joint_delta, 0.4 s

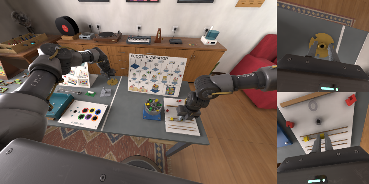R joints 103 26 -125 119 -59 -4 -6, 441 -208 35, 0 0 -100, 7 -100 0, 13. L joints 94 29 -124 56 -48 8 -50, 730 384 44, 34 3 -94, 8 -100 0, 36. Torso joints 695. Base. Camera 128 15 592, 65 13 -75, 19 -98 0

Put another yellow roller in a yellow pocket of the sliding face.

R567432557508475586468487 L500500500499500501500500 B500500500
